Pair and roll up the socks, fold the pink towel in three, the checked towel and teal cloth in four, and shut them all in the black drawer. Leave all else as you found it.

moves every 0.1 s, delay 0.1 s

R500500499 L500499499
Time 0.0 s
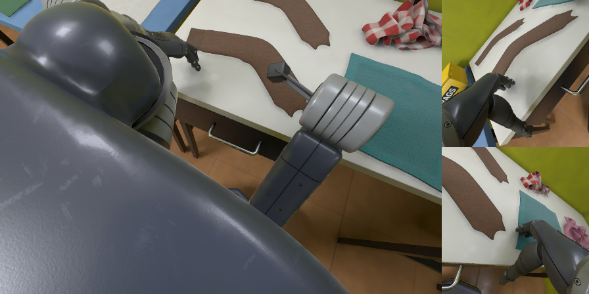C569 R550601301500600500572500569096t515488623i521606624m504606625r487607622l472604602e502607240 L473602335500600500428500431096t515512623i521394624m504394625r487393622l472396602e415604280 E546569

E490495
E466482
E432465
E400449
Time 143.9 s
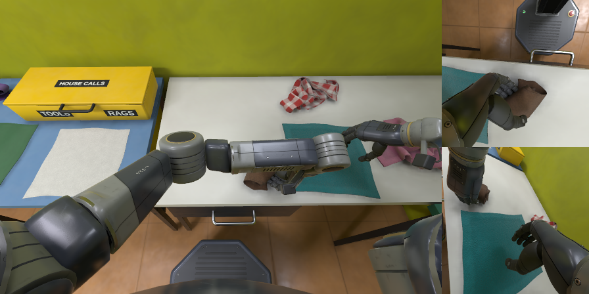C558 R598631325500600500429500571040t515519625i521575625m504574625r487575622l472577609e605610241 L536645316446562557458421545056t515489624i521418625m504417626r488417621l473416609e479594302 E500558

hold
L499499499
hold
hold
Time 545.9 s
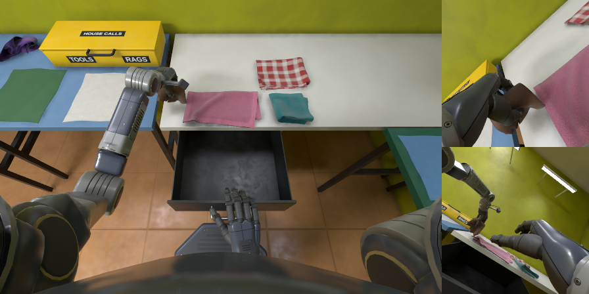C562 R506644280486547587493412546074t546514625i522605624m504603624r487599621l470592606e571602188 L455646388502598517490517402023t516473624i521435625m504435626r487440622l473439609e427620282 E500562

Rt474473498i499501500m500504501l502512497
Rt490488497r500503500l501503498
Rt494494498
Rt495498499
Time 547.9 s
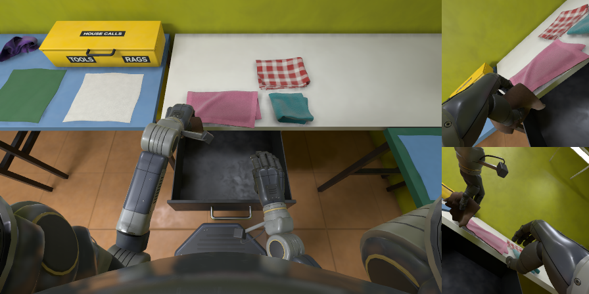C562 R526644310489562578492422562039t515521624i521575626m504576625r488577622l473579609e571605192 L474645346503597525489525404023t516473624i521435625m504435626r487440622l473439609e445632242 E500562

R511502520496500499500m500501500e492510507 L504535491502500500500
R510501521497500499500 L503541493502500499500
R509501520496500500500 L502544495503500499500
R508502518496500500500 L500543497503500500500
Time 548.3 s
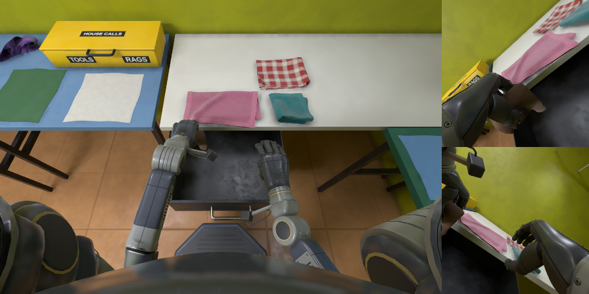C562 R531645320490567574491425566044t515517625i521577626m504577626r488577622l473579609e568610195 L475661342503596528489528405023t516473624i521435625m504435626r487440622l473439609e452630229 E500562

R507503517497500499500 L500541499503500500500
R506504517497500499500 L500539502504500500500
R505504517497500499500 L500537505504500500500
R504504515497500499500 L500533509503500499500
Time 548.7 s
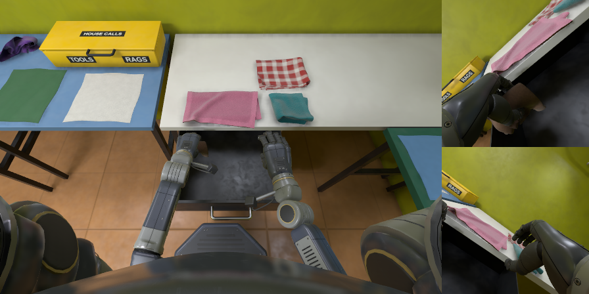C562 R534647328490571570490430570045t515517625i521577626m504577626r488577622l473579609e562616201 L476681343503594533489533406023t516473624i521435625m504435626r487440622l473439609e454629227 E500562

R503504513497501500500 L499527513502500499500
R502503510497501500500 L499519514502499500500e499504517
R501502506498500499500 L500512511e499503514
R501501503 L500506507501500500500e497502509
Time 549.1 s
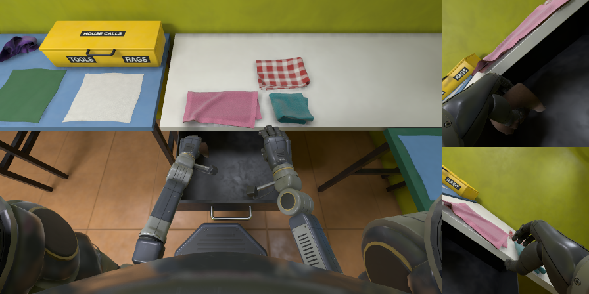C562 R535649333491574567490433573045t515517625i521577626m504577626r488577622l473579609e557620204 L476690349503593535490536407023t516473624i521435625m504435626r487440622l473439609e453631234 E500562

R501500501500500500500 L500502502
R500499499
hold
hold
hold
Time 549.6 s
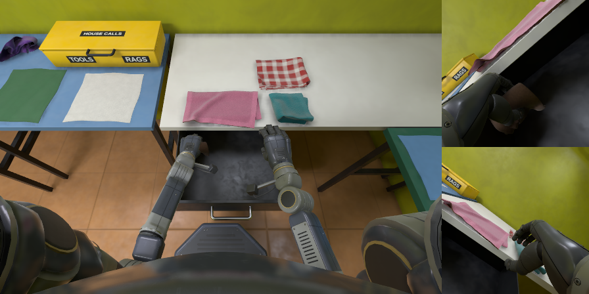C562 R535649333491574566490433574045t515517625i521577626m504577626r488577622l473579609e557620205 L475691350504593536490536407023t516473624i521435625m504435626r487440622l473439609e452631235 E500562

hold
R499499499
R498499499
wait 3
L500502499
